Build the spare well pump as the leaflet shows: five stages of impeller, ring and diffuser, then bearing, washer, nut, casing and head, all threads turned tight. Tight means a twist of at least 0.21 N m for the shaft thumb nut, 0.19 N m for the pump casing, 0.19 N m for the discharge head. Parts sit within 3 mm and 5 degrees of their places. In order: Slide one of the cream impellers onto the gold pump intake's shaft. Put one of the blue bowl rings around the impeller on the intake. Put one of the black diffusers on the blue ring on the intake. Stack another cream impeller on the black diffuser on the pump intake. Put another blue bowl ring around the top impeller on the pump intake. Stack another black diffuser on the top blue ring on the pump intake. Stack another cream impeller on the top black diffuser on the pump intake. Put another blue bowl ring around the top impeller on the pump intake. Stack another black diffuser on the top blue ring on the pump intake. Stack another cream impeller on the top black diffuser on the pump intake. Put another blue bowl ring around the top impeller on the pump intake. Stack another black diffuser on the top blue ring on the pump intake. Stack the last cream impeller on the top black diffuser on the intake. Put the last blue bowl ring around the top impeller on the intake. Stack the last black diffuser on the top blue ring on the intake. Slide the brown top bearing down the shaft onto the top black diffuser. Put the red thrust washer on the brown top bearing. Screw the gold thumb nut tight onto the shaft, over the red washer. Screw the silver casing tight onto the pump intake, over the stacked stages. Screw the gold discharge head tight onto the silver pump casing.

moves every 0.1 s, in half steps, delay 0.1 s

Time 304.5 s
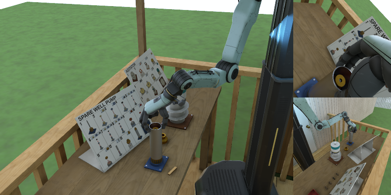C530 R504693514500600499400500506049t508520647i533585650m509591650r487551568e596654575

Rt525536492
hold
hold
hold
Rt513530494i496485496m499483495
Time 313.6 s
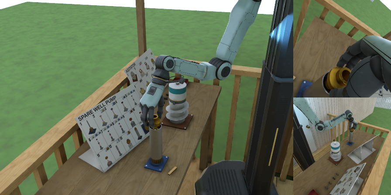C530 R503683514500600500441500419050t520520649i531588650m508589650r487552567e588653581

R500500500
R504502501
R504506501
R502506500
R502506500
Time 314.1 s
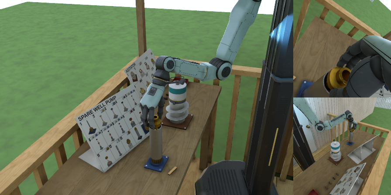C530 R504685514500600500441500419050t520520649i531588650m508589650r487552567e589654582

R502506500
R500506500
R498504500t501537490m500483494
R498504500
hold
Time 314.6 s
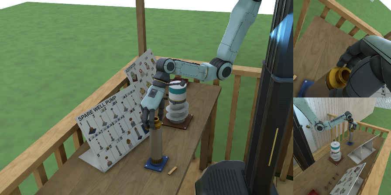C530 R504687514500600500441500419050t520519649i531588650m507588650r487552567e590654582

hold
R498498500
hold
hold
hold
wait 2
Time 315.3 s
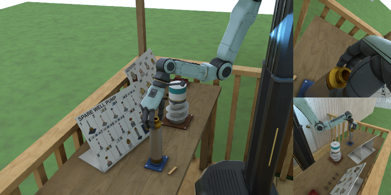C530 R504687514500600500441500419050t520519649i531588650m508588650r487552567e590654582

R498500500500528500500
R498500500500556500500
R500500500500564502500
R500500500500566502500
R500500500500566500500
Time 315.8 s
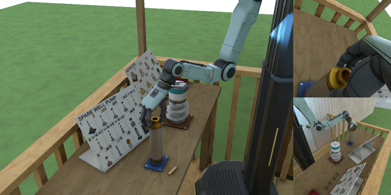C530 R504687514500600500415500448050t519519649i532588650m508589650r487552567e594655581

R500500500500566500500
R500500500500566500500
R500500500502560500500
R500498500502536500500
R500498500502512500500
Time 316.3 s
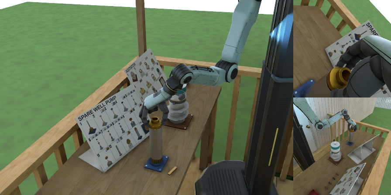C530 R504687514500600500400500503050t518520648i532588650m508589650r487552567e595654575

R500498500500502500500
hold
R500502500t504528494i497486497m500487496
R502502500t501510499i499495499m500495499
R503500497t500499500i500501500m500501500
R504502476
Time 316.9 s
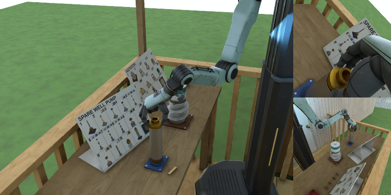C530 R504687514500600500400500506051t518519648i531588650m508590650r487552567e595654574

R508502451
R526500438t501499500i500501500m500499500
R543500443t500497500i500503500m500500499
R550500473t501495500i500507500m500503499r500498503
R540498504t501494500i500509500m500507500r500497507
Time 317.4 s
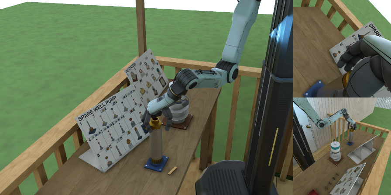C530 R510687502500600500400500506057t518516648i531591650m508593650r487552567e596652568

R512500519500496500500t501497500m501505500r500497508
R484502523500492498500t501499500m500501500r500499507
R471502532500490498500i499501500r500500505
R473502543500490498500t501501500
R481502551500492498500m497498500r500500502
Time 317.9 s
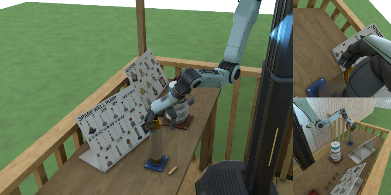C530 R510687505499600500400499499069t519512648i531599650m510601650r487549578e597653572

R490502555500492500500m497495500
R499502555500492500500m497493500
R505502553500492500500i500499500m498492499
R513502547500490500500m499494499
R520502542502490499500i499491500m501499500
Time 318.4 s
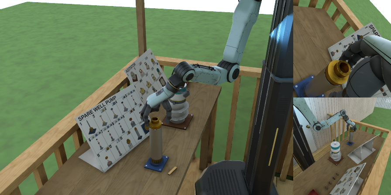C530 R507687520499600499401499489070t519513648i531607650m507598650r487549579e601657582

R528502536502490499500i499488500m501502500
R534502523500488498500i500486500m501502500
R535502509500488498500i501486500
R536502495500486500500i502488500m501501500
R533502481500486500500i502493500
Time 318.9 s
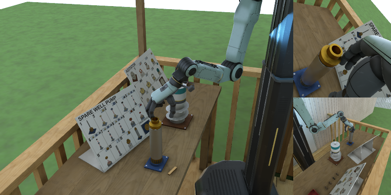C530 R514687528500600500402500482066t519513648i529598650m508599649r487549579e606659587

R532502471500486498500i503499500
R525502465500486498500i503504500
R518502461500488500500i503507500
R511502457498488500500i502509501
R504504450499486498500i501508501m502506501
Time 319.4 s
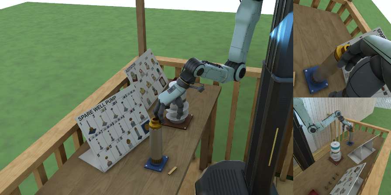C530 R522687522499600501404499472061t520513648i531592649m506594649r487549579e610660588

R495504443500482498500i500506500m504510501
R484506440501480496500i499502500m505517502
R467508449503482497500m505523503
R460508471503484497500i499499500m503520501
R460504494501486496500m501515501
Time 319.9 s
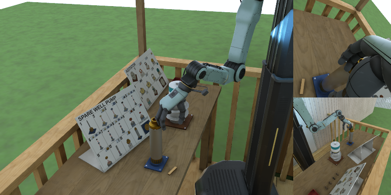C530 R522687510498600500408498462065t520513648i532600650m510596649r487549579e606659583

R463496507499488498500m500505500
R466496514498490500500m499499500
R465500516500490500500m498495500
R465502526500490500500m498493500
R466502537500490500500m498492500
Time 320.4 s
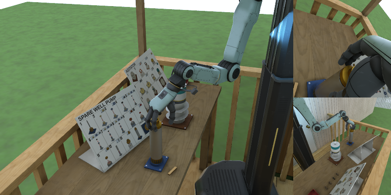C530 R511687512500600500413500451072t519513648i531599650m511609650r487549579e599657581

R472500545500490500500m498492499
R480498549500490502500m498493499
R490498549500490502500m499495499
R499500545500490500500i498492500m500499500
R508500541500490500500i498489500
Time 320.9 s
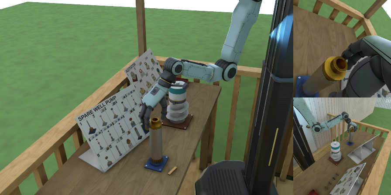C530 R504688522500600500418500443071t520513648i532607650m508598649r487549579e597657585

R518500535500488500500i499487500
R529500526500488500500i500487500m500501500
R535500515500488498500i502489500
R541500500500488498500i502493500
R540502489500486500500i503499500
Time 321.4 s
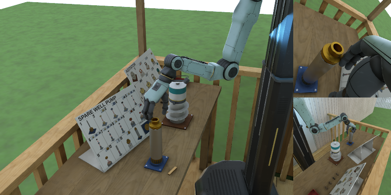C530 R508688532500600500423500436064t519513648i528594650m508599649r487549579e601659590

R538502480500486500500i503504500
R537502474500488498500i503507500
R533502465500488498500i503509500
R527504457500486498500i502508500m502505501
R523504448500484498500i501507501m503509502
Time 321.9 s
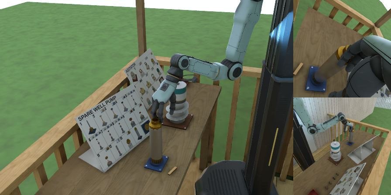C530 R517688529499600499429499429061t520513648i532594649m504592649r487549579e607660592

R517506438502482499500m504516502
R501508436504480499500i499500500m505524503
R480508448505482497500i498498500m505527502
R466506471503486497500m504519501
R464502489500488498500
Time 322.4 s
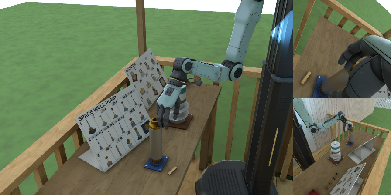C530 R519688516499600500439499421070t520513648i531599650m510606650r487549579e602658587

R465498499500488498500m498495500
R462496503500488500500m497490500
R457498506500490500500m497489500
R454502509500492500500m497488499
R464502503500494500500m497489499
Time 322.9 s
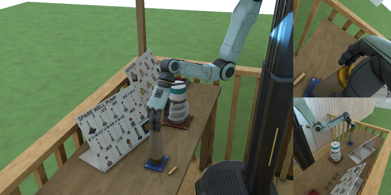C530 R508688516500600500448500414070t520513648i531599650m510604650r487549579e591655584

R480500491m498492499
R493496488
R502498492m501502500
Rm501504500
hold
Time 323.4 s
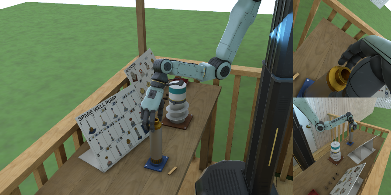C530 R504688515500600500450500413065t520513648i531599650m507595649r487549579e588653582

hold
hold
hold
R500500502
R500500502
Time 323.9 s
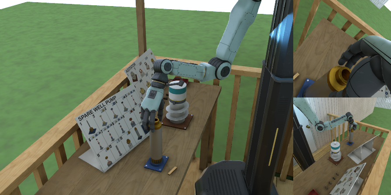C530 R504688515500600500450500413067t520513648i531599650m508599649r487549579e588653582

hold
hold
Rt500504500i500497500m500497500
Rt500506500i500495500m500496500
Ri500495500m500495500
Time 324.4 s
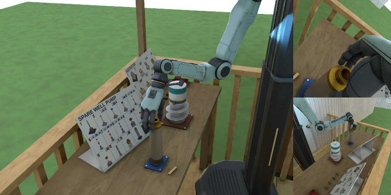C530 R504688515500600500450500413065t520514648i531598650m508598649r487549579e588653582

Rt500504500i500495500m500496500
Rt500499500i500495500m500496500
Ri500495500m500496500
Ri500499500m500496500
Rt500507500i500496500m500498500
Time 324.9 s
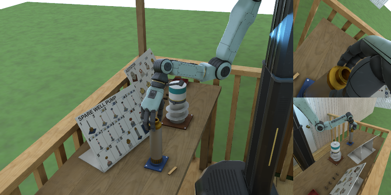C530 R504688515500600500450500413055t520517649i531591650m508592650r487549579e588653582

Rt501521497i499490498m500492498r500500497
Rt502533493i498484497m500486496
R500500500500512500500t503535491i498482496m499484495r500500496
R500498500500532500500t503536491i498480496m499482495r500500497
R500498500500546500500r500500497
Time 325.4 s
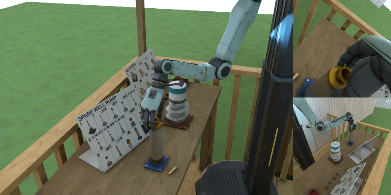C530 R504688515500600500447500415050t519521648i531590650m508590649r487549576e589654582

R500498500500550500500r500500497
R500498500500542502500r500501497
R500498502500530502500
R498498501500522500500t508536491r500501497
R498498501500518500500
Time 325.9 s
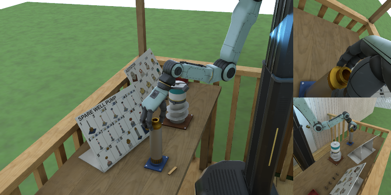C530 R504688515500600499419500441050t516521648i531589650m508590650r487550571e595656582

R500498502502518500500r500501497
R500500502500494500500
Rt509536490r500502498
hold
R500500500500502500500
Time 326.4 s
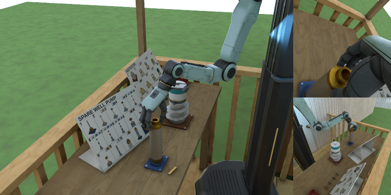C530 R504688515500600499417500444050t519520649i531589650m508589650r487552567e595655582

hold
R500500500500506500500
R500500500500516500500
R500500500500524500500
R500500500500528500500
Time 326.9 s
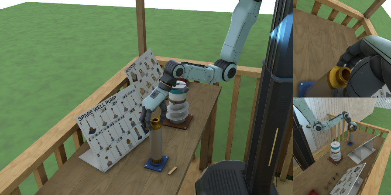C530 R504688515500600499413500450050t517520648i531589650m508590650r487552567e596656581

R500500500500528500500t509537490i497481495
R500500502500528500500
R500500502500492500500t515537491m499481494
hold
Rt516537491
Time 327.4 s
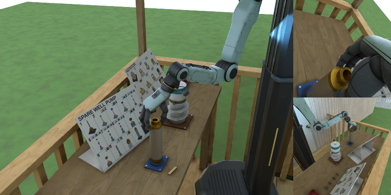C530 R504688514500600499409500460049t513521648i532588650m508590650r487552567e596656581

hold
hold
Rt509523496i498489498m499489497
Rt502504500i500498500m500498500
Rt500499500i500501500m500501500
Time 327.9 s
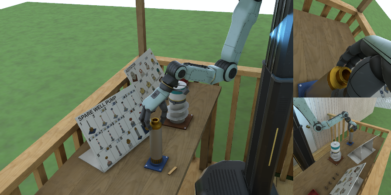C530 R504688514500600499410500456050t516520648i532588650m508590650r487552567e596656581

R500500500500504500500
Rt501500500i499501500m500501500
Rt501500500
Rt501497500i500504500m500504500
Rt503494500i500508500m500508500r500498505
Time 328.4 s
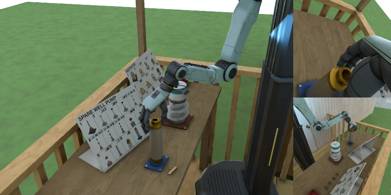C530 R504688514500600499409500458055t515518648i532590650m508592650r487552567e596656581

Rt503492500i499510500m500510500r500496508
Rt503493500i499509500m500509500r500497509
Rt501496500m500504500r500499507
Rt501499500
Rr500500503
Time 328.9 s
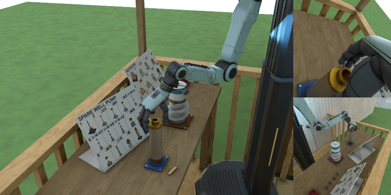C530 R504688514500600499409500458076t519509648i531603650m508604650r487549578e596656581

hold
R500492500
R500476500
R500452500
R500422500
